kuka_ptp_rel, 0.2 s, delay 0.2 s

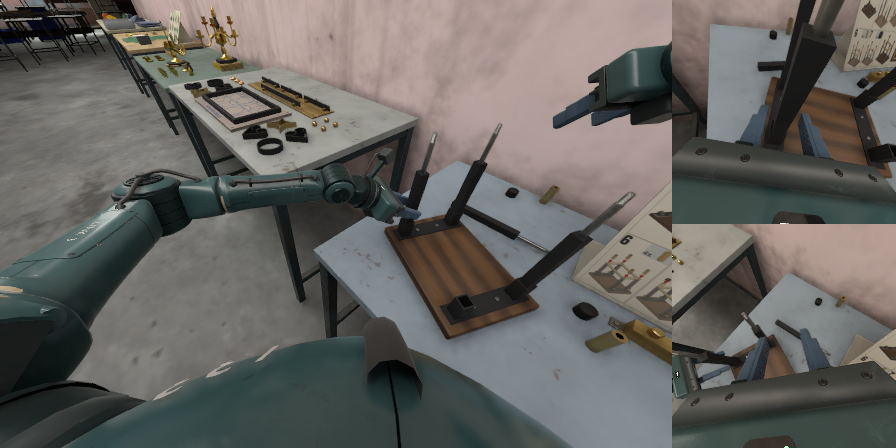R joints 80 57 -45 110 64 -95 32, 533 -299 345, 70 0 -71, 11 -99 11, 44. L joints 73 25 -86 92 69 -27 6, 539 -88 121, 38 -78 -50, -90 -44 1, 42. Torso joints 275. Base. Head 10 46. Camera 109 14 484, 68 12 -72, 17 -98 0

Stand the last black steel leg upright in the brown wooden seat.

R: PTP_REL {A1 -1.45, A2 0.24, A3 0.18, A4 -4.16, A5 2.78, A6 3.05, A7 -7.63}
L: PTP_REL {A1 0.49, A2 2.86, A3 0.56, A4 3.38, A5 0.19, A6 -0.89, A7 0.60}
